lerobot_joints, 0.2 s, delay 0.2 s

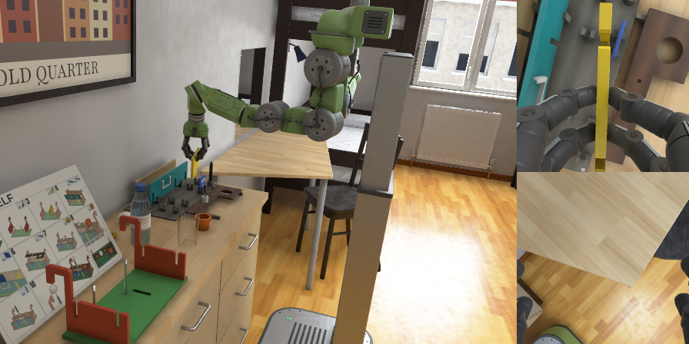R joints 91 -5 78 39 60 -117 89, 161 -722 251, 34 -28 -90, -71 -71 -5, 126, tips 18 -74 147, 18 74 147, -18 74 147, -18 -74 147. L joints -12 -4 79 27 50 -117 68, 554 45 183, 7 -21 -98, -96 -26 -1, 1, tips 18 8 145, 18 -9 146, -18 -10 146, -18 8 146. Torso joints 796. Base. Camera -92 1557 686, 24 -92 -32, -96 -28 9
{"right_j1.pos": 90.9, "right_j2.pos": -4.8, "right_j3.pos": 78.1, "right_j4.pos": 39.0, "right_j5.pos": 59.5, "right_j6.pos": -116.7, "right_j7.pos": 88.7, "right_grip.pos": 100, "right_thumb_x.pos": 18.4, "right_thumb_y.pos": -73.8, "right_thumb_z.pos": 146.7, "right_index_x.pos": 18.4, "right_index_y.pos": 73.7, "right_index_z.pos": 146.7, "right_middle_x.pos": -18.4, "right_middle_y.pos": 73.7, "right_middle_z.pos": 146.7, "right_ring_x.pos": -18.4, "right_ring_y.pos": -73.7, "right_ring_z.pos": 146.7, "left_j1.pos": -12.3, "left_j2.pos": -4.2, "left_j3.pos": 79.1, "left_j4.pos": 27.2, "left_j5.pos": 50.3, "left_j6.pos": -117.1, "left_j7.pos": 68.5, "left_grip.pos": 1, "left_thumb_x.pos": 18.1, "left_thumb_y.pos": 8.1, "left_thumb_z.pos": 145.4, "left_index_x.pos": 18.4, "left_index_y.pos": -9.3, "left_index_z.pos": 146.0, "left_middle_x.pos": -18.4, "left_middle_y.pos": -9.6, "left_middle_z.pos": 145.7, "left_ring_x.pos": -18.4, "left_ring_y.pos": 7.9, "left_ring_z.pos": 145.8, "t1.pos": 796.5, "forward.pos": 0.0, "left.pos": 0.0, "turn_left.pos": 0.0}

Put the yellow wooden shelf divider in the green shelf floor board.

{"right_j1.pos": 90.8, "right_j2.pos": -4.9, "right_j3.pos": 79.7, "right_j4.pos": 37.5, "right_j5.pos": 59.5, "right_j6.pos": -116.7, "right_j7.pos": 88.8, "right_grip.pos": 100, "right_thumb_x.pos": 18.4, "right_thumb_y.pos": -73.8, "right_thumb_z.pos": 146.7, "right_index_x.pos": 18.4, "right_index_y.pos": 73.6, "right_index_z.pos": 146.7, "right_middle_x.pos": -18.4, "right_middle_y.pos": 73.6, "right_middle_z.pos": 146.7, "right_ring_x.pos": -18.4, "right_ring_y.pos": -73.6, "right_ring_z.pos": 146.7, "left_j1.pos": -1.5, "left_j2.pos": -22.7, "left_j3.pos": 92.2, "left_j4.pos": 39.0, "left_j5.pos": 56.4, "left_j6.pos": -127.5, "left_j7.pos": 76.5, "left_grip.pos": 0, "left_thumb_x.pos": 18.2, "left_thumb_y.pos": -28.9, "left_thumb_z.pos": 117.5, "left_index_x.pos": 18.4, "left_index_y.pos": 41.4, "left_index_z.pos": 98.6, "left_middle_x.pos": -18.4, "left_middle_y.pos": 39.4, "left_middle_z.pos": 100.7, "left_ring_x.pos": -18.4, "left_ring_y.pos": -41.9, "left_ring_z.pos": 98.9, "t1.pos": 791.6, "forward.pos": 0.0, "left.pos": 0.1, "turn_left.pos": 0.0}
